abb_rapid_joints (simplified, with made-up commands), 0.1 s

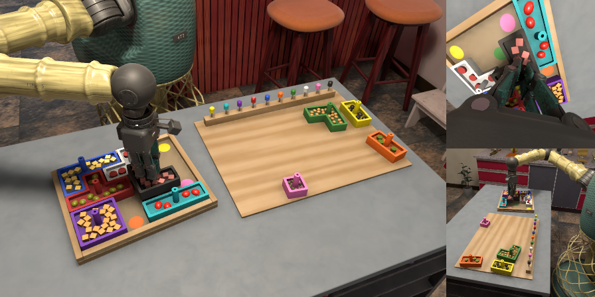R joints 134 77 51 118 -81 -89 8, 592 -456 107, 0 -1 -100, 51 -86 1, 11. Torso joints 559. Base. Camera 1127 -778 748, -49 53 -69, 73 69 2
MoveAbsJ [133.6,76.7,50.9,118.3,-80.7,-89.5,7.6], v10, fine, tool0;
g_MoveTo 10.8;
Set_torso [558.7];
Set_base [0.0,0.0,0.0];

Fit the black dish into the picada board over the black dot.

MoveAbsJ [133.5,76.8,50.8,118.5,-80.8,-89.3,7.7], v10, fine, tool0;
g_MoveTo 6.1;
Set_base [0.1,0.0,0.0];
